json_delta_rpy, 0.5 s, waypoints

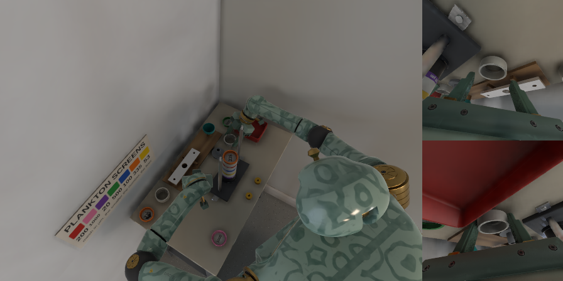R 637 -165 20, 5 53 -85, -99 11 0, 57. L 545 78 50, 47 -26 -85, 49 87 1, 69. Base. Camera 116 291 1051, 46 -30 -83, -57 -82 -1

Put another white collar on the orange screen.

{"right": {"position": {"x": -3.0, "y": 6.3, "z": 66.2}, "rotation": {"roll": 0.0, "pitch": -0.5, "yaw": -6.4}, "grip": 0.48}, "left": {"position": {"x": 0.8, "y": 0.7, "z": 0.8}, "rotation": {"roll": -0.3, "pitch": 0.1, "yaw": 0.4}}, "base": {"forward": -0.1, "left": 0.1, "turn_left": 0.0}}
